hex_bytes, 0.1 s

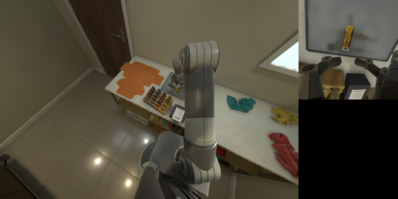R 261 759 556, 17 98 -5, 94 -18 -29, 35, tips 0 -31 158, 30 125 157, 0 28 160, -30 117 164. Base. Camera 1658, 0 87 50, 100 0 0

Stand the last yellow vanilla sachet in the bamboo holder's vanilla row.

8218028D885A7DF8A9C45800800800800800800800800800800800800800800800
